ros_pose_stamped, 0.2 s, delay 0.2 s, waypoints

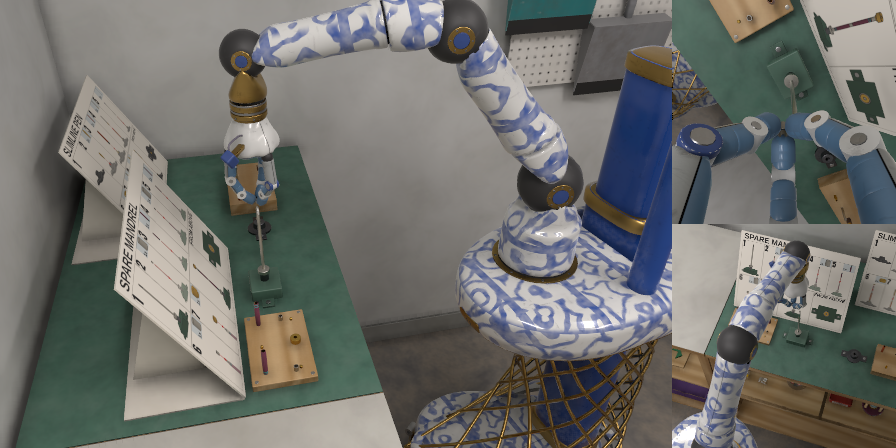R 547 -187 236, 1 1 -100, 35 -94 -1, 5, tips 0 -11 146, 9 5 146, -9 5 146. Camera 790 715 797, -33 -76 -56, -91 41 -2
pose: {position: {x: 0.5470, y: -0.1871, z: 0.2355}, orientation: {x: -0.984, y: -0.180, z: -0.007, w: 0.005}}
gripper: {position: 0.0052}
thumb: {thumb_x: 0.0000, thumb_y: -0.0114, thumb_z: 0.1461}
index: {index_x: 0.0087, index_y: 0.0049, index_z: 0.1463}
middle: {middle_x: -0.0093, middle_y: 0.0048, middle_z: 0.1461}

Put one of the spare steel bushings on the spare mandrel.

pose: {position: {x: 0.5419, y: -0.2110, z: 0.2315}, orientation: {x: -0.985, y: -0.172, z: -0.004, w: 0.005}}
gripper: {position: 0.0000}
thumb: {thumb_x: 0.0000, thumb_y: -0.0093, thumb_z: 0.1458}
index: {index_x: 0.0058, index_y: 0.0034, index_z: 0.1456}
middle: {middle_x: -0.0065, middle_y: 0.0034, middle_z: 0.1447}
